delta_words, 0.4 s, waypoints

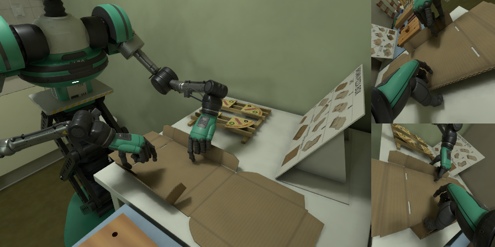R -159 476 582, 17 98 6, 96 -17 21, 44, tips 14 7 122, 15 90 124, 6 43 74, -10 40 66, -21 39 60. L 29 498 660, 5 100 6, 53 -8 84, 47, tips 15 -5 123, 15 -90 123, 6 -44 74, -10 -40 66, -21 -39 59. Base. Camera 1317, -2 50 86, 100 4 0

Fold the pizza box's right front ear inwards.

R right 11 up 12 away 12 tipaway 0 open 2t496498500m500500500r500500500l500500500 L left 1 down 9 away 1 tipaway 2 open 2t500500500i502497501m500500500r500500500l500500500 B500500500
